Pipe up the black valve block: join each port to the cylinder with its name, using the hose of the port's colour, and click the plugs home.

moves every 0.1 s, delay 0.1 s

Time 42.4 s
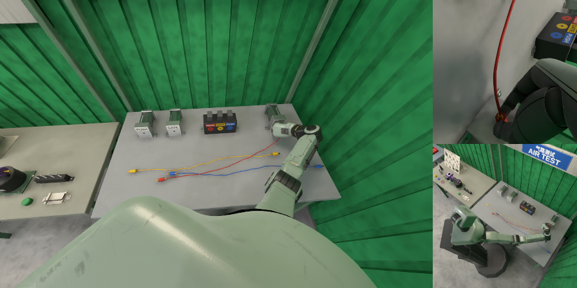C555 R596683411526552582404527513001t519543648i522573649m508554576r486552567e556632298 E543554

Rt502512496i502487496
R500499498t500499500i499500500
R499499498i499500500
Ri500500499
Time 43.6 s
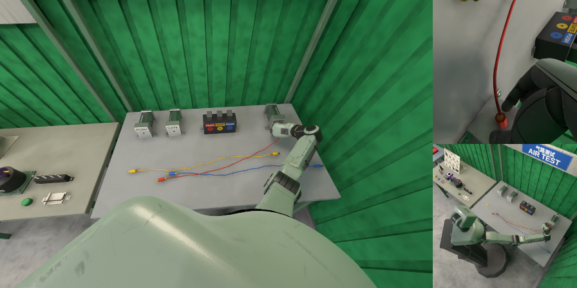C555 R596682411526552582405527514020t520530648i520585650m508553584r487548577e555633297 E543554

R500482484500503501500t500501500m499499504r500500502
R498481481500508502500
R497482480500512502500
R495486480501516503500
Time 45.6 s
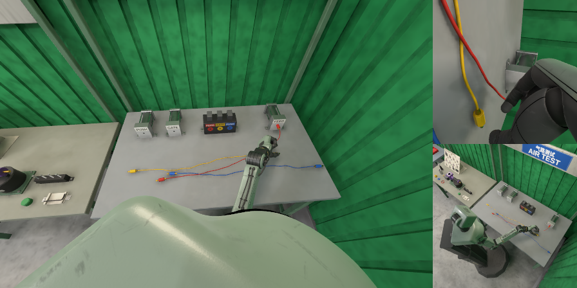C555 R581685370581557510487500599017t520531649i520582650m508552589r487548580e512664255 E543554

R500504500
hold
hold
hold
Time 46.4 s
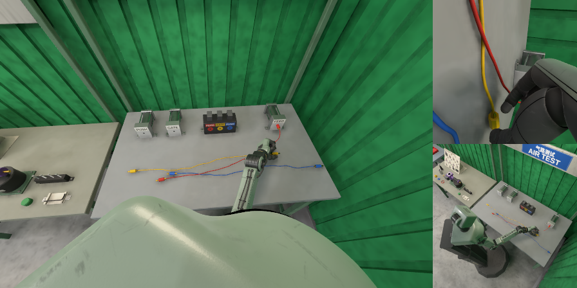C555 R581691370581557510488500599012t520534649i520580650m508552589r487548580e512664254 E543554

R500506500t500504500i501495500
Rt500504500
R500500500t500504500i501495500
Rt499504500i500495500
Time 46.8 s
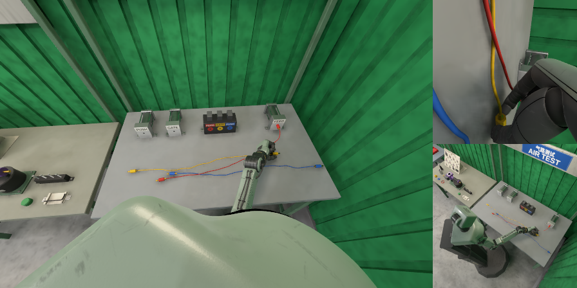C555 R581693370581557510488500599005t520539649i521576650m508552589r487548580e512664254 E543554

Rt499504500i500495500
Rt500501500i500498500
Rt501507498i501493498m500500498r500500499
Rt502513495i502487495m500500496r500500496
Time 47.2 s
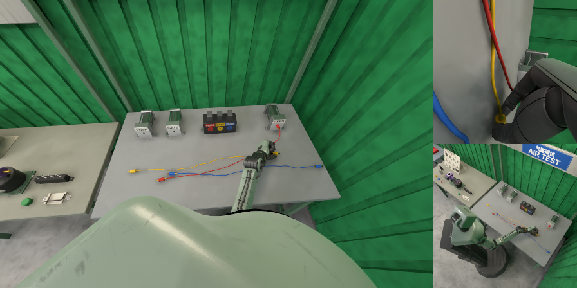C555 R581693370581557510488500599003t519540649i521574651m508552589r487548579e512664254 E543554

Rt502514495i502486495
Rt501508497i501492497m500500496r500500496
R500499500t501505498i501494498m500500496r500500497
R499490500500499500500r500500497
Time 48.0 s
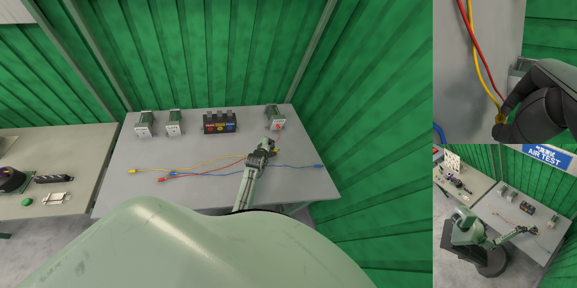C555 R576682371580557520476500597003t520541649i521573650m508552580r487549571e511664252 E543554

R458485503500476500500t501510497i501492498m500501497
R455491504500474500500t501511496i501490497r500501498
R456496504500473500500t502513496i502488496m500501498r500501498
R457498505500472501500t501513496i502486496r500502499
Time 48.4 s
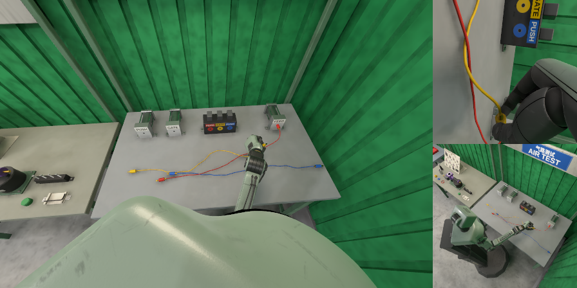C555 R556678374567557548442500581002t520542648i521573650m508554576r486550568e509665246 E543554

R458498504500471501500t502515495i503485495
R458498505500471500500
R458498505500471500500
R458498506500472501500i502485495
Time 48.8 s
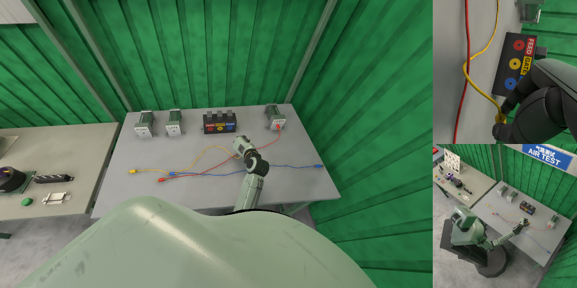C555 R537677377541557571413501550002t520542648i522573650m508554575r486552568e510664248 E543554

R458498507500472501500
R457497509500473501500
R457497513499474501500
R463498518499478501500
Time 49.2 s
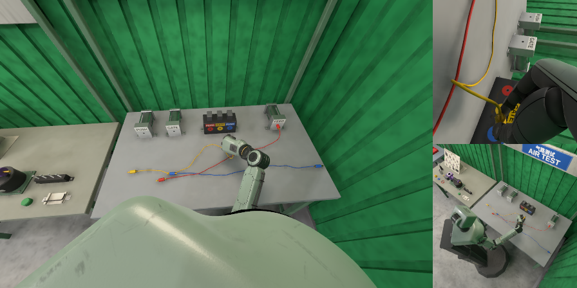C555 R517675382510556582401500512002t520542648i522573650m508554575r486552568e513663257 E543554

R471499522499483501500
R482500523499489500500
R491499520500494500500
R497499513
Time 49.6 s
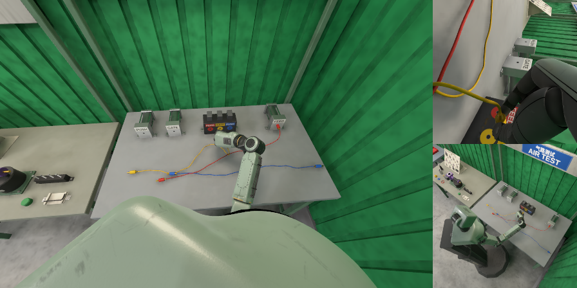C555 R508675391496557582400500495002t520542648i522573650m508554575r486552568e516660269 E543554

R499500507t502512496i501488496r500500499
R500500503t502507498i501493498
Rt502506499i501494499
R500500500i501494499
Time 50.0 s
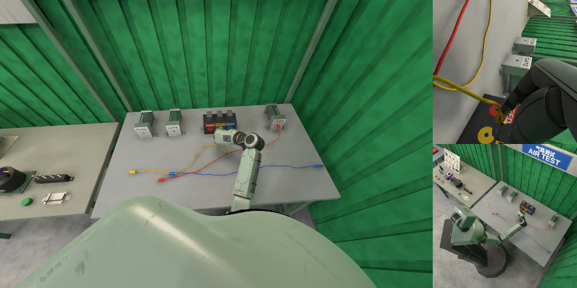C555 R507675393495557582400500494003t520541648i522573650m508554575r486552567e517660271 E543554

hold
R500501500r500500501
R499506503
R499511507
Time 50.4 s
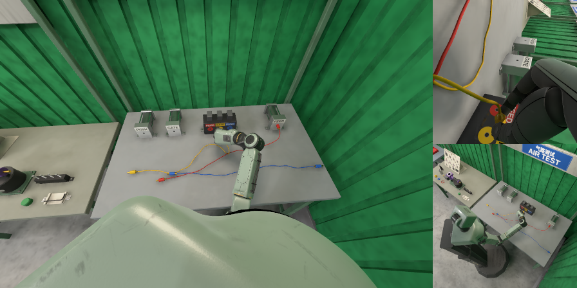C555 R507676394495557582400500494003t520541649i521574650m508554575r486552568e517659272 E543554

R499513508
R500513508500501500500
R500510507
R500507507
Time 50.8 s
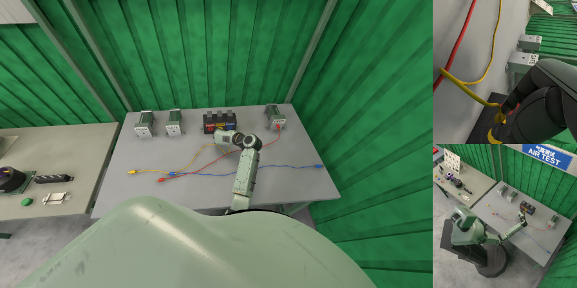C555 R507681397496557582400500495003t520541649i521573650m508554575r486552568e517659273 E543554

R499504506
R499502506
R500500506
R500500506
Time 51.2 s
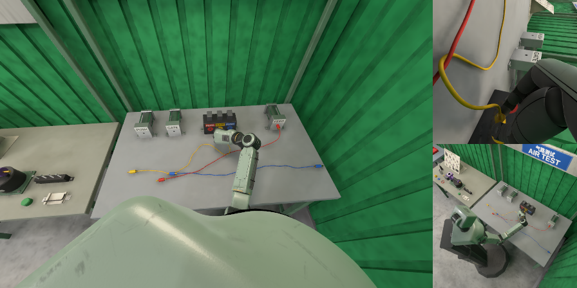C555 R507683400496557582400500495003t520541649i521573650m508554575r486552568e517658276 E543554

R500500506
R499499505
R499500503
R500500502t500508497i501492497
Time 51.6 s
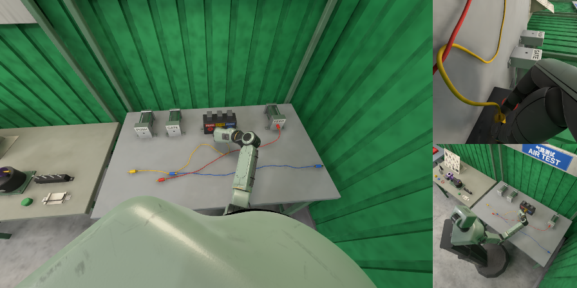C555 R507683402496557582400500495003t521541649i521573650m508554575r486552568e517657278 E543554

Rt499510497i501490497
Rt500511496i502489496
R500500502t501517494i503483494m500500501
R500500505t503531487i506470487m500500502r500499501
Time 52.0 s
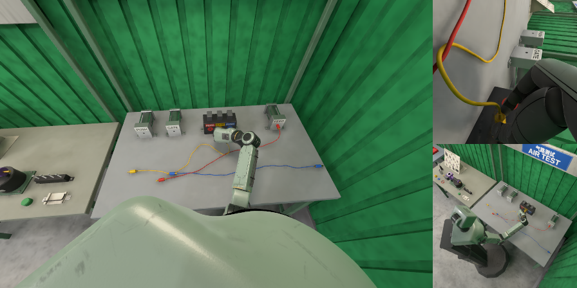C555 R507683402496557582400500495002t521541648i522573650m508554575r486552568e517657278 E543554

R501500508t505545476i508456475
R501499511t505545476m500500501
R502499513m500500499r500500499
R502500513i509455474
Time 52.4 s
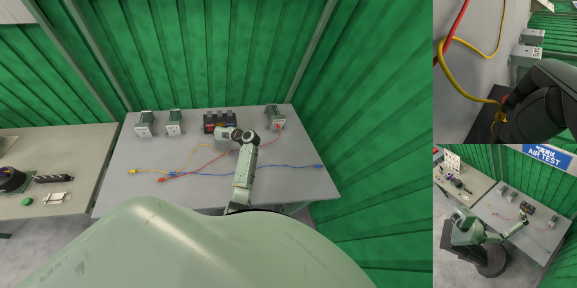C554 R507683405495557582400500494000t521544647i522573650m508554577r487551569e518656281 E543554

R502500515
R502499517
R502500518
R502501516
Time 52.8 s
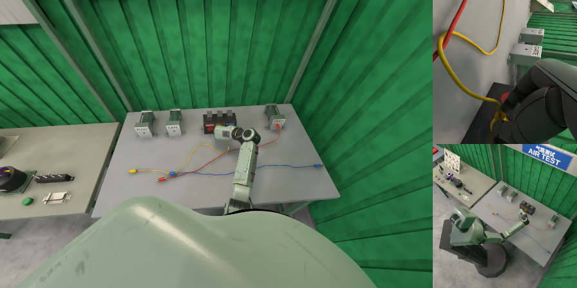C554 R507682407495558581400500494000t522544647i522573649m508554576r487551568e519655284 E543554

hold
hold
R501501509
R502501504
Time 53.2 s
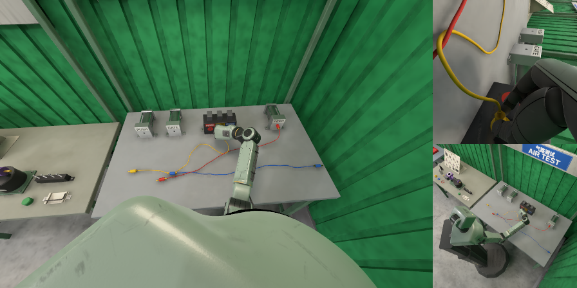C554 R507682407495558582400500494000t522544647i522573649m508554576r487551568e518655283 E543554

R502501501
R502501499
R502501499
R502500499
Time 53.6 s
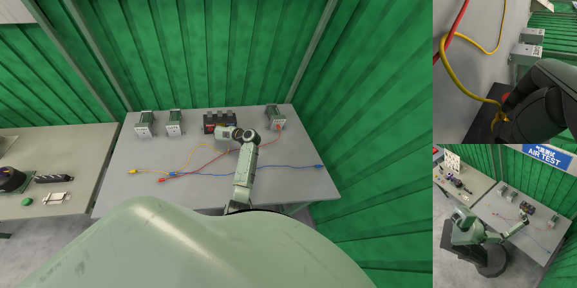C555 R507682405495557582400500495000t520544647i521573649m508554576r487551568e518656281 E543554

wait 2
R501500498t503523491i504475491
Rt500499500i500499500
R500500498i500501500
R499500497
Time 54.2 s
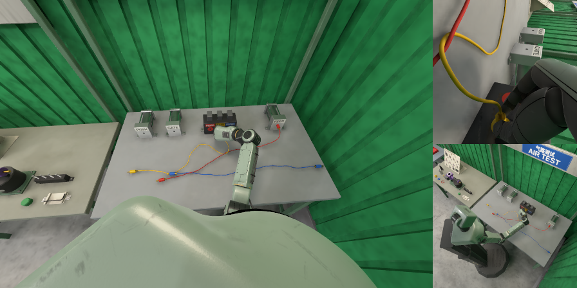C555 R507682405496557582400500495002t520543648i521575650m508553576r487551568e518656280 E543554

Rt500500499i500500499
R499500499
Rt501496500i500504500m500500501r500500501
Rt501489501i499509500m500500502r500498506
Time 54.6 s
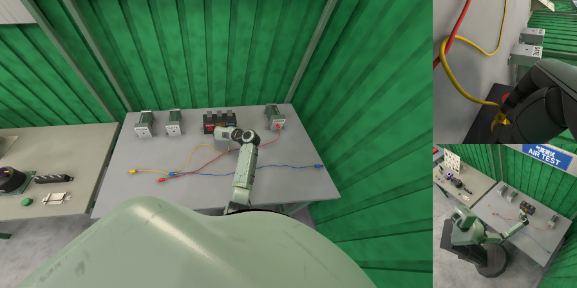C555 R507682404496557582400500495004t519541647i521576649m508553576r487551568e518656280 E543554

Rt501487501i499508500m500499509r500497508
R500499498t500493501i499503500m500499510r500497508
R500492493t499496501i499503501m500499509r500499506
R500483486t499498500m500500506r500500504
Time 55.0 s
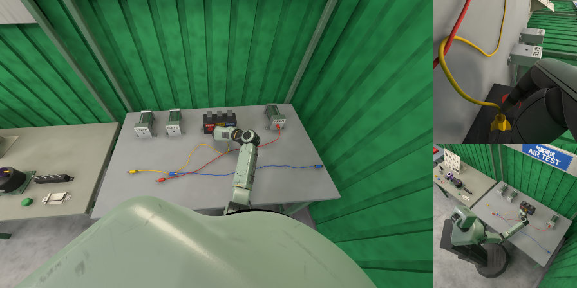C555 R507682404496557582400500495019t520530648i520584650m508552585r487548576e517657278 E543554

R498475477500499500500i499501500m500500503
R492473469500497500500t500499500i500499500
R479479462500494500500r500500501
R466488459499490500500i500499500m500501501
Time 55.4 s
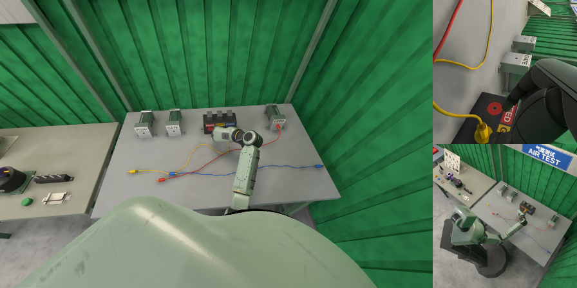C555 R504671392494557582400500492022t519528648i520586650m508552589r487548579e515660270 E543554

R458496459499485501500
R456501461500482501500
R457503463500478500500
R459503465500475500500
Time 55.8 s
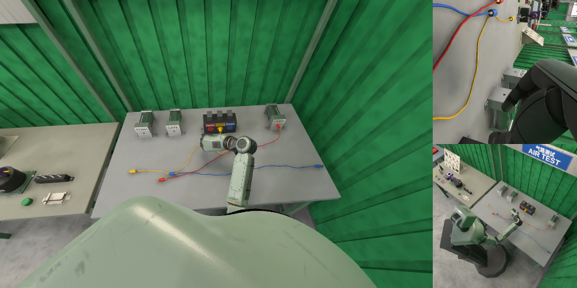C555 R485670374475557578405500470022t519528649i520585650m508553589r487548580e512662263 E543554

R460504466499473501500
R460504467499472501500
R461503468499472501500
R461503469499471500500
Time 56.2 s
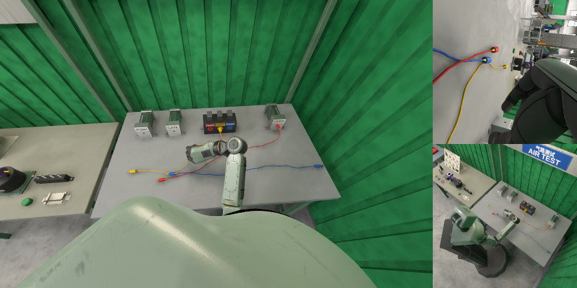C555 R466671359447557563424500435022t519528649i520585650m508553590r487548580e509662265 E543554

R460505469499471500500
R461508470499473501500
R469517476500477501500
R478526483500482500500
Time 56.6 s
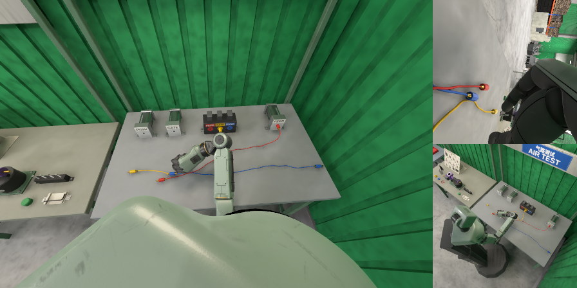C555 R449674345427557537455500411022t519528649i520585650m508553590r487548580e505660270 E543554

R488526491499489500500
R495522497499495500500
R499515499500498500500
R500508500
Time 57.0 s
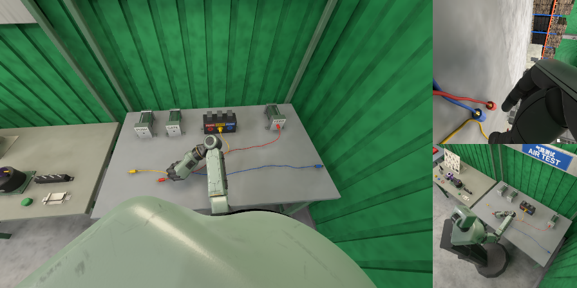C555 R444685341422557526468499405022t520528649i520585650m508553590r487548580e504660272 E543554

R500504500
hold
hold
hold
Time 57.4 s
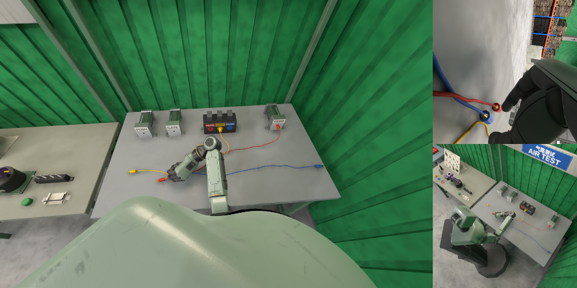C555 R444687341422557526469500405022t520528649i520585650m508553590r487548580e504660272 E543554

R502507500t500503500i500496500
R502515500t500505500i501494500
R502516500i501494500
R501512500t500504500i501494500
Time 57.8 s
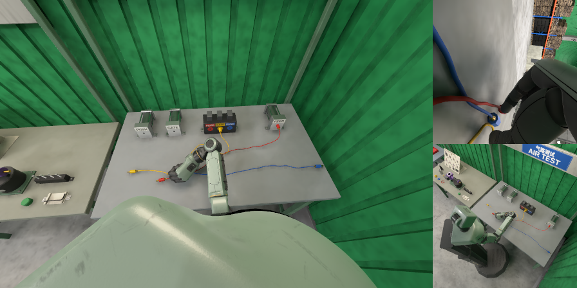C555 R444691341422557525469500405015t520532649i521580650m508553590r487548580e504660271 E543554

R500506500t500504500i501494500
R500503500500500499500t500504500i501494500
Rt500504500i501493500
Rt500504500i501492499
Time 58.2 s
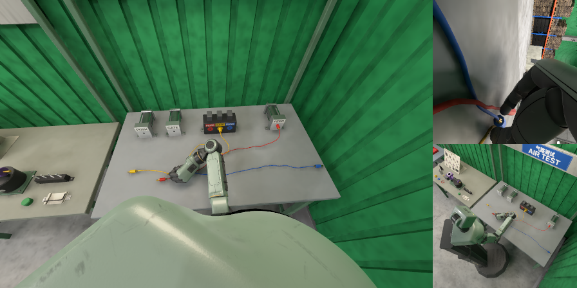C554 R444692341422557525469499405010t520536649i520578651m508553590r487548580e504660272 E543554

R500503501t500504500i501496499
Rt500504500
Rt499500500i501494499
Rt500505498i502488497m500500499r500500499
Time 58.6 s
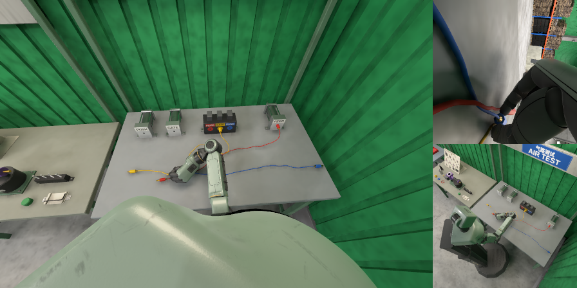C554 R445692341422557525469499405007t520539649i520578651m508553590r487548580e504660272 E543554

Rt501511496i503482495m500499496r500500496
Rt502516495i504477493
Rt501514496m500500496r500500496
Rm500500496r500500497
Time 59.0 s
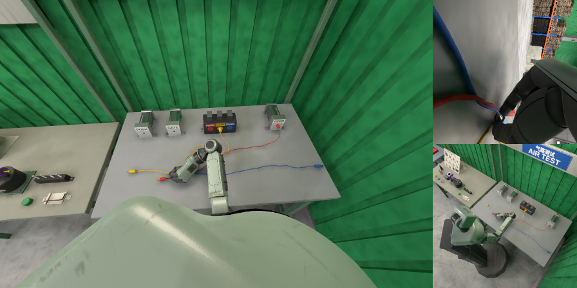C554 R444692341422557525469499405002t520542648i521575651m508552586r487548576e504660272 E543554

Rm500500496r500500497
Rm500500496r500500497
R500501501m500500496r500501497
R499493501501501499500
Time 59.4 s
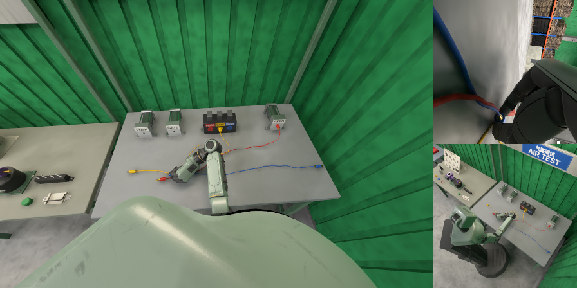C554 R445692341422557525469499405002t520542648i521574651m508553581r487548572e504660272 E543554

R497483502501504499500m500500496r500501497
R491476504500511500500
R483474507500519500500t502512496i502485495m500501497r500501497
R474478511501525500500t502514495i502483494
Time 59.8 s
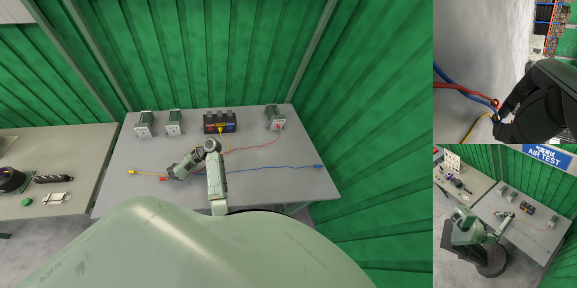C555 R441683343428558538453500411001t519542648i522571650m508553577r487550569e504661267 E543554

R467484515501529501500r500502499
R464490517500530501500t502514496r500502499
R464494517500530501500
R465496517501529501500
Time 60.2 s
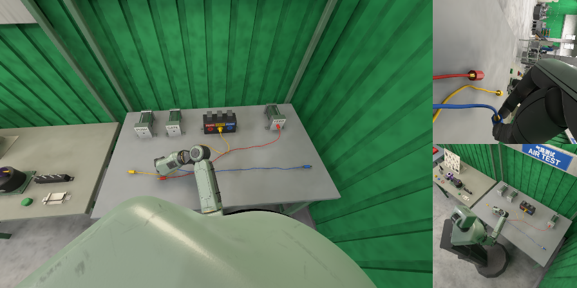C555 R427679352452559565420500440001t519541648i521570650m508554576r486552567e502663257 E543554

R466497517502528501500
R467497517502525501500
R469497516501522501500
R470497516501520501500
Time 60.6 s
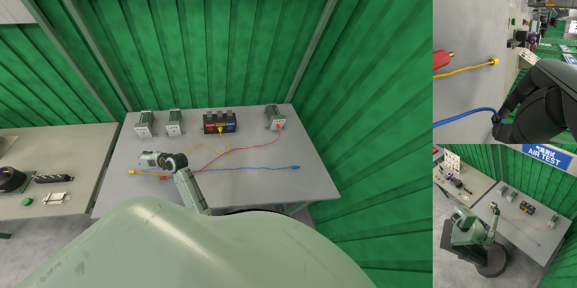C555 R414677361480558579403500475001t519541648i521570650m508554576r486552567e498663256 E543554

R467497519501519500500
R462497524501518500500
R461496528501517500500
R466497531500512500500
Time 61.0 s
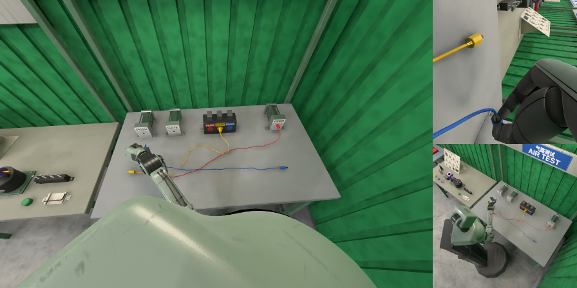C555 R399676371502558582400501502001t519541648i521570650m508554576r486552567e485659265 E543554

R474497532500507500500
R485498528501504500500
R494499521
R499500513
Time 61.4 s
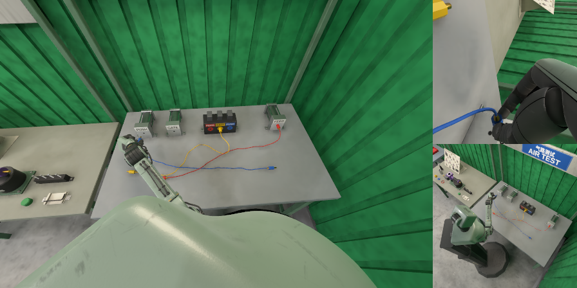C555 R392675383508557581400501510001t519541648i521570650m508554576r486552567e476654274 E543554

R500500507i502485495
Rt501509497i502490497
R500500501t500506498i501494498
Ri501493498
